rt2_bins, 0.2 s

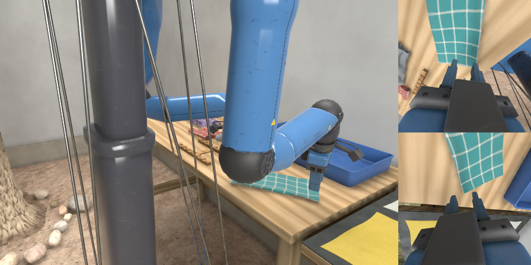R 402 -139 74, 22 12 -97, 87 43 25, 35. L 303 68 71, 23 11 -97, -87 -43 -25, 34. Base. Camera -299 -580 478, 52 79 -32, 84 -55 1

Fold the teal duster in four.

0 124 128 129 127 133 105 159 145 126 129 124 132 106 155 128 128 128
